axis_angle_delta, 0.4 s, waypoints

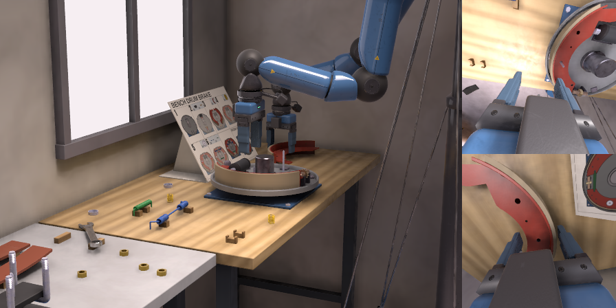R 542 -231 820, -1 0 -100, 99 -14 -1, 74. L 400 360 962, 0 0 -100, 0 -100 0, 69. Base. Camera -416 2200 1412, 42 -88 -23, -90 -43 0

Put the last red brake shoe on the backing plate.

right position: 0.1 0.0 -1.8; rotation: -0.08 -1.00 -0.05 0.1
left position: 0.0 0.0 0.0
base: 0.0 0.0 0.0
